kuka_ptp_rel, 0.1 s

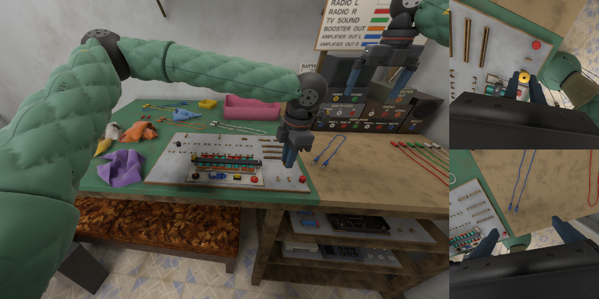R joints 100 52 -70 102 -78 115 -126, 727 -307 1087, 0 0 -100, 0 -100 0, 110. L joints 111 22 -98 117 107 -81 19, 576 -90 910, 0 0 -100, -96 -28 0, 22. Torso joints 455. Base. Camera 149 15 1232, 80 17 -57, 21 -98 0

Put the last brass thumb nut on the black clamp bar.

L: PTP_REL {A1 0.74, A2 0.49, A3 -0.80, A4 0.02, A5 0.41, A6 0.40, A7 9.62}
L: GRIP(0.0)
